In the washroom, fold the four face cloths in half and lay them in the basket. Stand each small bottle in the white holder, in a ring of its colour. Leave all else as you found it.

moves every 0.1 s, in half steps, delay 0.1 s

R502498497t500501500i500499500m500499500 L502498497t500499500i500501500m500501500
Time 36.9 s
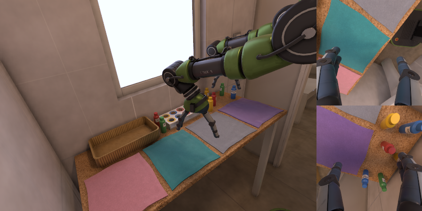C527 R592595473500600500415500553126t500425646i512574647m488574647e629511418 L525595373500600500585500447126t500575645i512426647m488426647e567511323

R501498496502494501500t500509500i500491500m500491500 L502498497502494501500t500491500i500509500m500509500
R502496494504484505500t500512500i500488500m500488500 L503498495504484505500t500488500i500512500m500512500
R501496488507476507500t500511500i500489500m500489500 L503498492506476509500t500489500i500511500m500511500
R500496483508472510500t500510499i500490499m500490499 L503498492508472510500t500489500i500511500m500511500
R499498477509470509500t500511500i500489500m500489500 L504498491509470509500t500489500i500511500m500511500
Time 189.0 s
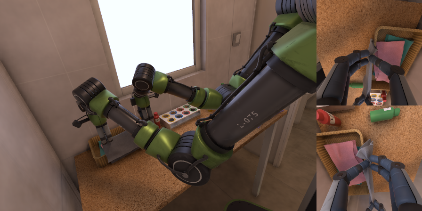C527 R473595397500600500553500415000t500492642i512509645m488509645e561573387 L434595373500600500447500585000t500507643i512492645m488492645e512575321

R483520532 L484520533
R483522532 L483522532
R484524530 L484524530
R485524531 L484524530
R487524530 L484524530
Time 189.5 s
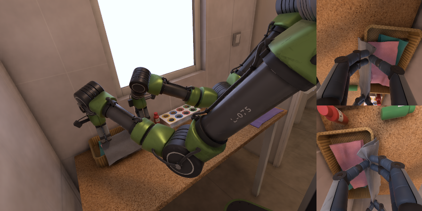C527 R468599404500600500553500415000t500492642i512509645m488509645e559571390 L429599380500600500447500585000t500507643i512492645m488492645e509573324

R485524529 L485524529
R486526527503500502500 L487526525503500502500
R487526525 L487526525
R488528524503500502500 L488526524505500503500
R488528524503500502500 L488526524
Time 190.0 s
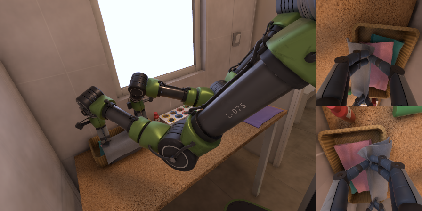C527 R464606411500600501553501415000t500492642i512509645m488509645e558570392 L425606387500600501447499585000t500507643i512492645m488492645e507570328

R488526524505500503500 L488526524504500505500
R488526524505500503500 L488526524505500503500
R488526524505500506500 L488524524507500505500
R488524524505500506500 L488524521507500505500
R490522522507500505500 L488522521508500506500
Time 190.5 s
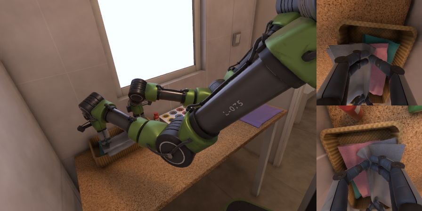C527 R461612416498600504553505415000t500492642i512509645m488509645e557570393 L422612391498600504447495585000t500507643i512492645m488492645e506569329

R490518522507500505500 L490520522508500506500
R490514522508500506500 L490514522508500506500
R490512522508500506500 L490510522508500506500
R490508522510500507500 L488508521508500506500
R490506522510500507500 L488506521510500507500
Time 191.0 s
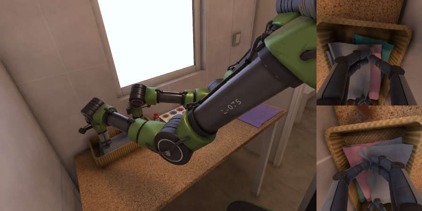C527 R458616421494599510552511416000t500492642i512509645m488509645e557569394 L419616396494599510448489584000t500507643i512492645m488492645e505568330

R490504522510500507500 L488504521510498507500
R491502520508500506500 L491502520508498506500
R494500513 L495500514505500503500
R498500506 L498498506
L500498500502500501500
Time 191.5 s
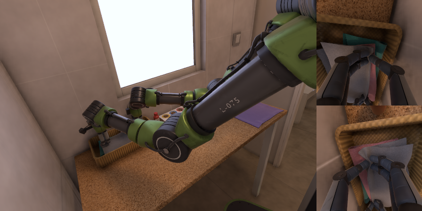C527 R455617425490598516552518417000t500491642i512509645m488509645e556569395 L416617401490598516448482583000t500507643i512492645m488492645e504567331

hold
L503498500m500506498
hold
hold
R503498502
L503498502
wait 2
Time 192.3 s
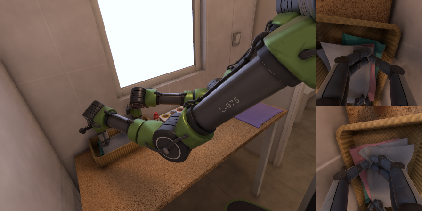C527 R455617425490598516552519417000t500491642i512509645m488509645e556569395 L416617401490598516448481583000t500507643i512492645m488492645e504567331

hold
R503500500i500490496 L504498498i500506498
R504500498t500507497i500494497m500493497 L503496495t500497499i500503499m500503499
R505498496t500496501i500503500m500503500 L505498493t500506501i500495500m500495500
R506498495502500501500t500491503i500508502m500508502 L505496493t500509502i500493501m500493501
R506496495t500485503i500513502m500514502 Lt500516502i500485501m500486501
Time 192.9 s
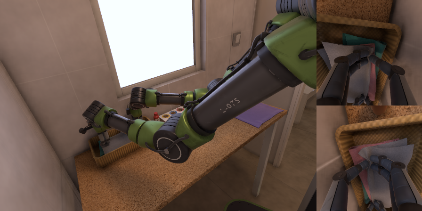C527 R455617425490598516552519417003t500490643i512511645m488510645e557569395 L416617401490598516448481583002t500510643i512491645m488490645e505567330

R506496495t500490502i500508501m500509501 L506496495t500508502i500493502m500493502
R505494496t500489501i500511501m500511501 L505494496t500511501i500489501m500489501
R505494496t500494500i500507500m500507500 L505494496
R505490496 L504490498
R504486498 L505486496
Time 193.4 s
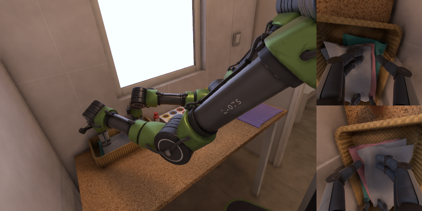C527 R456617424490598517552520417033t500474646i512524647m488524647e557570394 L417616400490598516448481583031t500525646i512477647m488477647e505568330

R505480496 L505480496
R505474496 L506474495
R505468493 L506466495
R506462495 L507462493
R509458491 L509456491
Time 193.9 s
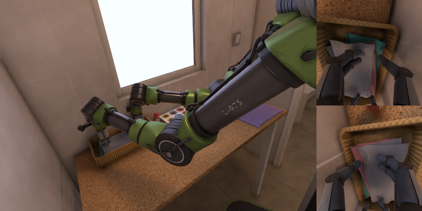C527 R456612423490598517552520417035t500473645i512526646m488526647e558570394 L418612399490598516448481583035t500527646i512475647m488475647e506568329

R511454488 L511454488
R513456482 L513454482
R515460479 L514458480
R511472484 L511472484
hold
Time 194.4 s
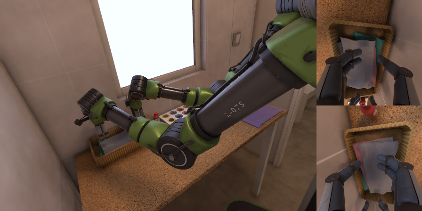C527 R459603420489598517552520417035t500473645i512526646m488526647e558570393 L420602396490598516448481583035t500527646i512475647m488475647e507570328

hold
hold
hold
R511490491498500499500 L510490490498502499500
R519482479 L518480478
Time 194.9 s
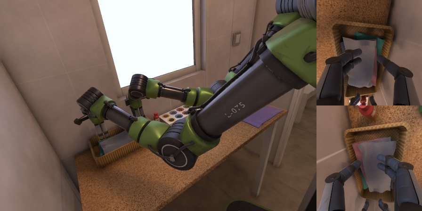C527 R459602419490598517552520417035t500473645i512526646m488526647e558570392 L420602395490598516448481583035t500527646i512475647m488475647e507570327

R528474471497500498500 L526474469497500498500
R533472467497500498500 L530472467497500498500
R536472466497500498500 L535472468496500499500
R540474467495498497500 L539474469496500499500
R543478469 L542476468497500498500
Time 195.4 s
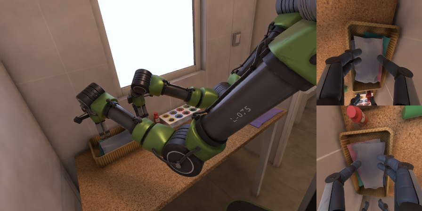C527 R465597413491599514552517416035t500473645i512526646m488526647e561572390 L425597388491599514448483584035t500527646i512475647m488475647e510573325

R545480470495500497500 L546480469495500497500
R549486471495500497500 L549486468495500497500
R554490472495500497500 L554492472493500495500
R562494475493500495500 L559494475493500495500
R568498479493500495500 L565496480493500495500
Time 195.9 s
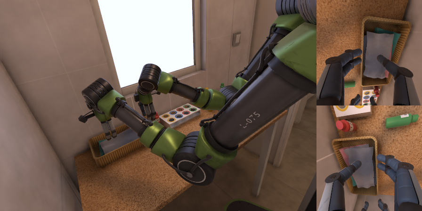C527 R475593406493599511553513416035t500473645i512526646m488526647e566576388 L436593382493599511448487584035t500527646i512475647m488475647e516577321

R572498487493500495500 L569496485495502497500
R573498493495500497500 L573498490493500495500
R572498499495500497500 L570498498493500495500
R567500505493500495500 L567498505493500495500
R562500512493500495500 L562500509495500497500
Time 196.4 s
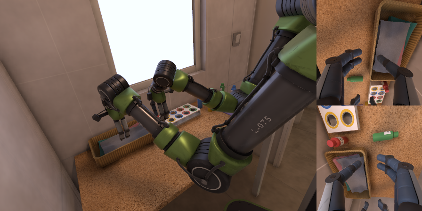C527 R490593404495600507553508416035t500473645i512526646m488526647e576581388 L450593379496600507448492585035t500527646i512475647m488475647e524581319

R559502514493500495500 L559502514495500497500
R557504516495500497500 L557504516495500497500
R556508517496500495500 L555506519495500497500
R554508521496500495500 L555508519495500497500
R550508520495500497500 L550508520495500497500
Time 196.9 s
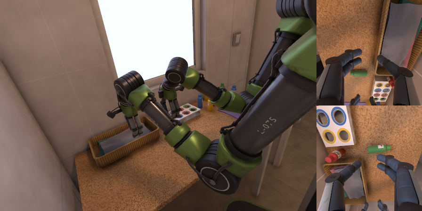C527 R503594407498600502554503416035t500473645i512526646m488526647e585585390 L463594382498600503447497585035t500527646i512475647m488475647e530584319

R547508520 L546508522495500497500
R540508520497502498500 L540508520
R527506514 L527506514
hold
hold
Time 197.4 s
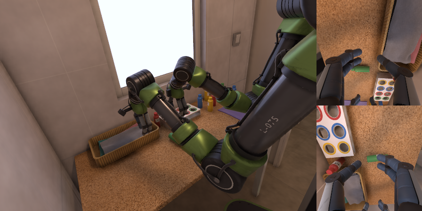C527 R511596411500600500553500415035t500473645i512526646m488526647e592587392 L471596386500600500447500585035t500527646i512475647m488475647e534584320

hold
hold
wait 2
R501498498 L502498497
hold
hold
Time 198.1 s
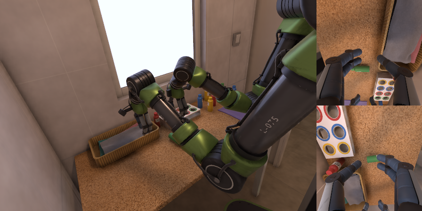C527 R511596411500600500553500415035t500473645i512526646m488526647e592587392 L471596386500600500447500585035t500527646i512475647m488475647e534585320

hold
hold
B495496500
B487489500
B478480500
L512494501499500502500 B469472500
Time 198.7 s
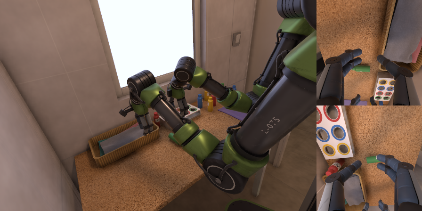C527 R514596412501600500553500415035t500473645i512526646m488526647e599587393 L474597386501600500447500585035t500527646i512475647m488475647e540585320

B462466501
B456461501
B453458501
B451456500
B451457500
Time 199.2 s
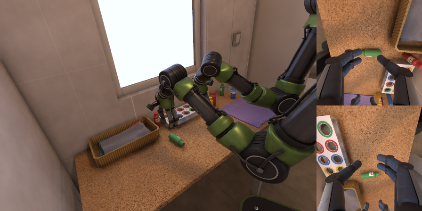C527 R541596416500600500553500415035t500473645i512526646m488526647e622587397 L501596391500600500447500585035t500527646i512475647m488475647e564585324

B453458500
B457461501
B462466501
B469473500
B477480500
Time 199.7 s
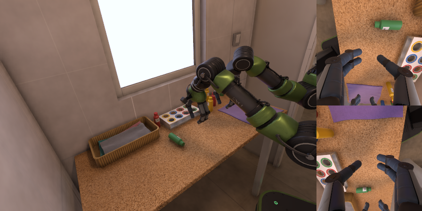C527 R573596421500600500553500415035t500473645i512526646m488526647e654587402 L533596396500600500447500585035t500527646i512475647m488475647e595585330

B486488500
B494494500
B496492500
B493483500
B487471500
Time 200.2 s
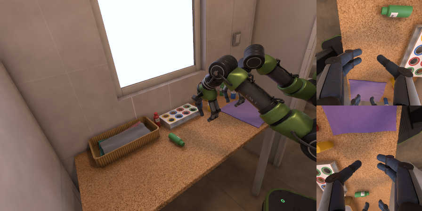C527 R582596423500600500553500415035t500473645i512526646m488526647e663587404 L542596398500600500447500585035t500527646i512475647m488475647e605584332

B481461499
B477452499
L508496503 B474446499
B473442500
B472441500
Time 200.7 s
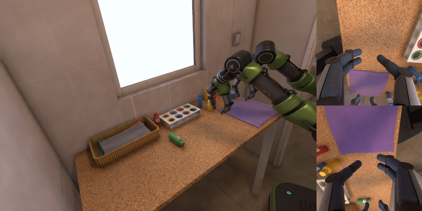C527 R603596436500600500553500415035t500473645i512526646m488526647e684587417 L563596411500600500447500585035t500527646i512475647m488475647e625585345

B472442499
B473444499
B476448499
B479455500
B483465500
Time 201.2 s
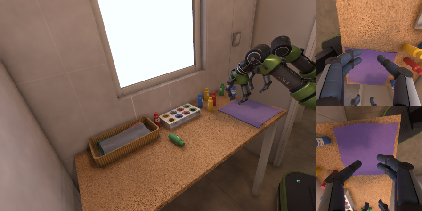C527 R631596454500600500553500415035t500473645i512526646m488526647e712587435 L591596429500600500447500585035t500527646i512475647m488475647e653585363

B488475500
B494486499
hold
hold
hold
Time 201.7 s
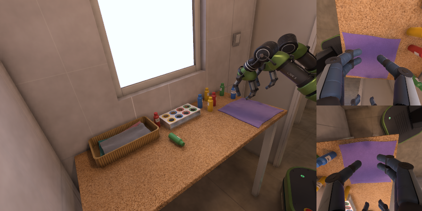C527 R642596462500600500553500415035t500473645i512526646m488526647e723587442 L602596437500600500448500585035t500527646i512475647m488475647e664585370

hold
hold
hold
hold
hold
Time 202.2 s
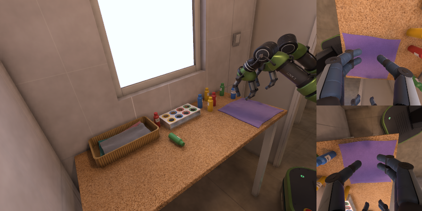C527 R642596461500600500553500415035t500473645i512526646m488526647e723587441 L602596436500600500448500585035t500527646i512475647m488475647e664585369

hold
R500510500 L502510501
R502524501 L503522502
R500536503 L505536503
R500542503 L504542505
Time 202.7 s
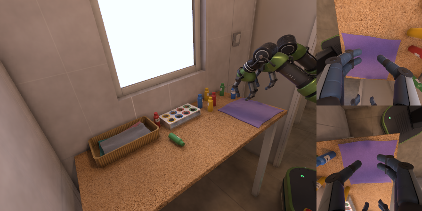C527 R641598461501600500553500415035t500473645i512526646m488526647e723587441 L601598436500600500447500585035t500527646i512475647m488475647e664585369

R499546502 L504546505
R499550502 L504550505
R499552502 L504552505
R500552503 L502552504
R502554501 L503552502502498501500
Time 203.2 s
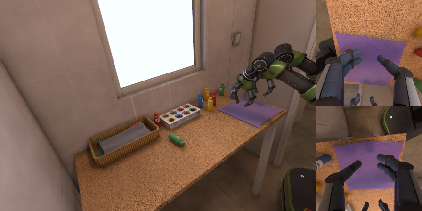C527 R641608462501600500553500415035t500473645i512526646m488526647e728588441 L602608438500600500448500585035t500527646i512475647m488475647e667586367

R502554501 L503552500
R500550500 L503550500
R501546498 L500546500
R503542500 L501542498
R503536500 L501536498
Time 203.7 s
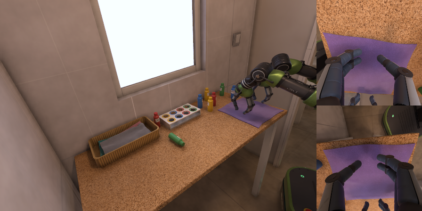C527 R640620462501600500553500415035t500473645i512526646m488526647e732589441 L602620438500600500447500585035t500527646i512475647m488475647e670587364

R503522500 L503524500
L503510500
hold
hold
hold
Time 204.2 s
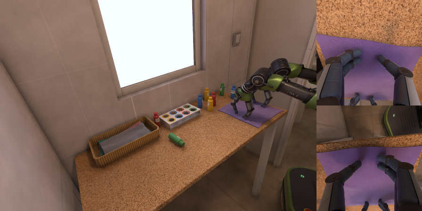C527 R641625462500600500553500415035t500473645i512526646m488526647e733589441 L602625438500600500447500585035t500527646i512475647m488475647e671587363

R500502500 L501500498
R500504500 L501504498
R501506498 L501506498
R501506498 L500508500
R501506498 L502508501
R501508498 L503508500
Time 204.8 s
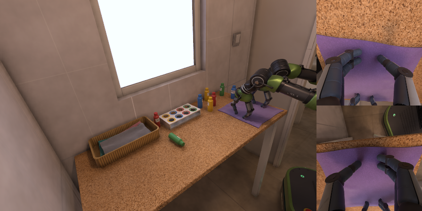C527 R641626462500600500553500415035t500473645i512525646m488526647e734589441 L602626438500600500447500585035t500527646i512475647m488475647e671588363

hold
hold
Rt500501500 Li500499500
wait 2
R500504500t500503500i500499500m500498500 L500506500t500497499i500501500m500502500
R500504503t500509498i500494499m500493499 L499504502t500492498i500505499m500506499
Rt500515495i500489497m500488497 L499504504t500487496i500510498m500510498
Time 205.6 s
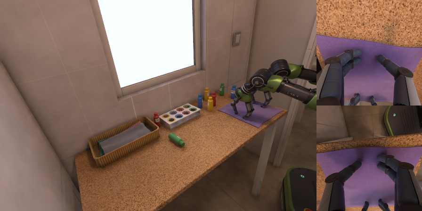C527 R641626462500600500553500415035t500474645i512525646m488526646e733589441 L602626438500600500447500585034t500526645i512475646m488475647e671587363

R499504504t500517494i500486496m500486496 L499504504t500484494i500513496m500514496
R498504506t500513496i500487497m500487497 L498504506t500487496i500513497m500515496
R498502506t500508498i500490498m500491498 Lt500491497i500510497m500513496
R499502504t500506499i500493499m500493499 L498502506t500494499i500507499m500509498
R499502504 Li500506499m500507499
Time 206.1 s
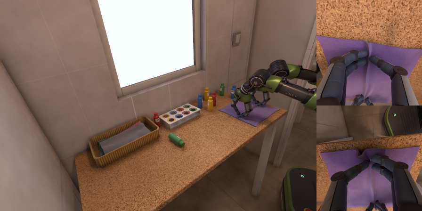C527 R640626463500600500553500415004t500491640i512512643m488512643e733589441 L601626439500600500447500585003t500508640i512488643m488488643e671587364

R499504504t500505499i500494499m500494499 L498502503t500496500i500505500m500506500
R499504504t500504499 L498504503
R498504506t500506498i500493498m500493498 L497504505t500495499i500506499m500506499
R497504508i500492498m500492498 L495506507m500507498
R496506509t500507498 L495506507t500494498i500508498m500508498
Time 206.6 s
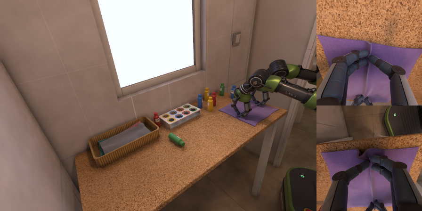C527 R640626464500600500553500415002t500492641i512511644m488511644e733589441 L601626439500600500447500585000t500506641i512490644m488489644e670587364

R496506509 L496506509
Rm500491497 L496504509m500509497
R497506508t500507497i500491497m500490497 Lt500494497i500509497m500510497
Ri500490497
hold
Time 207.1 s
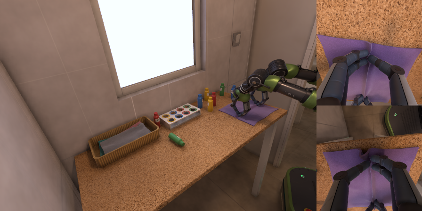C527 R639626464500600500553500415001t500493641i512512644m488512645e732589441 L601626440500600500447500585000t500505641i512490644m488490644e669587365

R499504504 Li500509497
Lt500493497
R500506503t500507497
R500506503m500490497
Lm500510497
Li500510497
Ri500490497
Rt500508497m500490496
R500502503502498501500 L499502502
R502498501 L499496502
R503492500m500489496 L502488501
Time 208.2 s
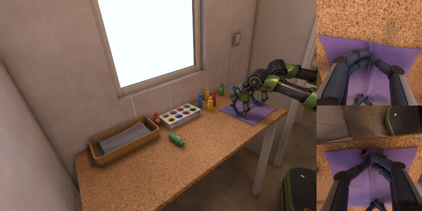C527 R639626465500600500553500415000t500493642i512511645m488511645e732589441 L601626441500600500447500585000t500506641i512490645m488490645e669587365

R503486500t500509496i500490496 L502482501t500492496m500510496
R503478500i500490496 L503476500i500509496
R504474498 L504472498t500491496i500509496
R504472498m500490496 L505470496
R502472497 L502470497
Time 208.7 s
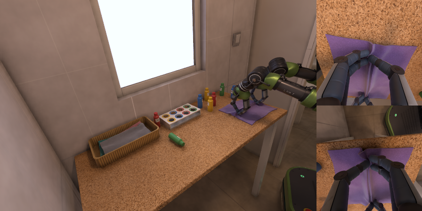C527 R639622465500600500553500415000t500493642i512508645m488509645e732589441 L601622441500600500447500585000t500506642i512491645m488492645e669587366

R501470498m500490496 L501472498
R501470498 L500470500
R501468498t500510495 L503468500
R501468498m500490496 L504468498
R501466498 L502466497
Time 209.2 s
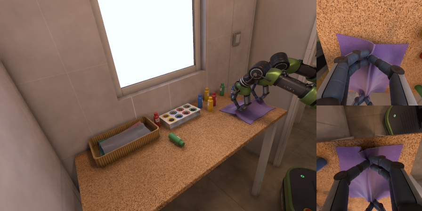C527 R639617464500600500553500415000t500493642i512508645m488509645e730589442 L601616441500600500447500585000t500506642i512491645m488492645e668586366

R501464498502500501500 L501466498
R501464496i500491497 L500464497502500501500
R499464494503500502500 L501464496
R499464494 L499462494503500502500
R499464494504500501500i500491496m500490496 L497462493503500502500
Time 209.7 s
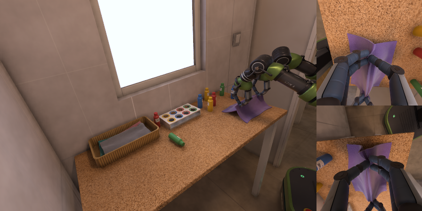C527 R639609464499600501553502415000t500493642i512508645m488508645e728588442 L601609440499600501447499585000t500506642i512491645m488492645e667586368

R499464492504500501500 L497462493
R497464491503500502500 L497464491503500502500
R497466491503500502500t500511495 L497466491
R497466491m500490496 L498468489503500502500
R497468491503500502500 L498468489
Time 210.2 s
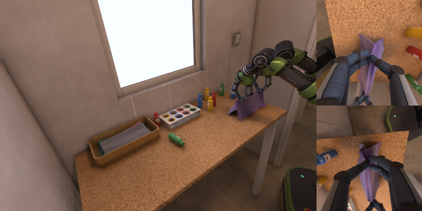C527 R638602462498600504553505416000t500493642i512507645m488508645e725588441 L600601439498600503447496585000t500506642i512491645m488492645e666585368

R496470488 L496470488503500502500
R496472485503500502500 L495470487503500502500
R494472484503500502500t500507497i500493497m500492497 L493472485503500502500
R494472484503500502500 L493472483503500502500
R493474483503500502500t500494505i500502503m500502503 L493474483503500502500
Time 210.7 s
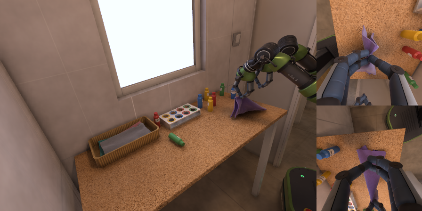C527 R637595460496600506553507416000t500498641i512504644m488504644e721587440 L599595436496600506447493584000t500506642i512491645m488492645e665585368

R495482487t500496505i500501503m500500503 L495482487
R499492492502500501500i500500502m500500502
Rt500501500i500498499m500498499
Rt500509495i500492496m500491496
Rt500515492i500487494m500487494
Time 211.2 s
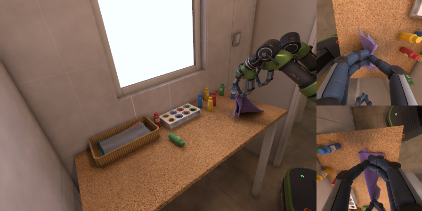C527 R635592458495600508553509416000t500494645i512505646m488505647e719586439 L597592434495600507447491584000t500506642i512491645m488492645e664585368

Rt500511495i500491497m500490496
Rt500503499i500497500m500497499
Rt500500501i500500501m500499500
Rt500499500m500500499
Rm500500499
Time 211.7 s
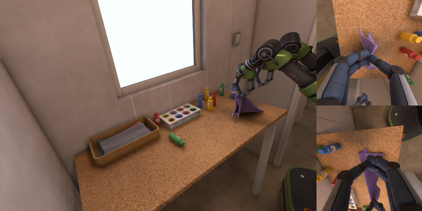C527 R635592458495600508553509416000t500495645i512504647m488503646e719586439 L597592434495600507447491584000t500506642i512491645m488492645e664585368

hold
Rt500502500i500498499m500499500
Rm500498500
hold
Ri500499499
Rt500501500m500499500
Ri500499500
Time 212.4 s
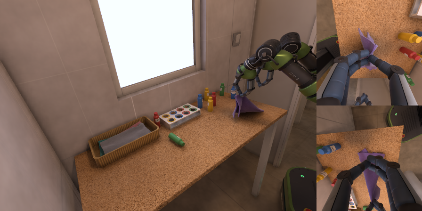C527 R635592458495600508553509416000t500495645i512504647m488504647e719586439 L597592434495600507447491584000t500506642i512491645m488492645e664585368

Rm500499499
Rm500499499
hold
Ri500499499
R500500497t500499500i500501500m500501500 L500500497
R493502495t500491501i500509501m500509501 L495504494
R489506492498500499500t500481500i500519500m500519500 L487508491498500499500
R485508490t500478500i500521500m500521500 L484510489
R484512489497500498500i500517499m500517499 L482510487498500499500
R482514487m500509500 L480512486498500499500
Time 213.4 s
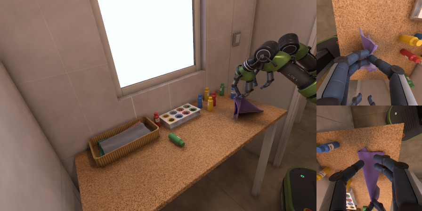C527 R633594456496600507553508416032t500474646i512523647m488523647e717586439 L594593432496600506447492584000t500506642i512491645m488492645e663585367

R480514486496500499500m500504500 L480514486
R480516486 L480516486498500499500
R479516488496500499500 L480518486497500498500
R479518488 L480520486
R478520487497500498500 L481520489
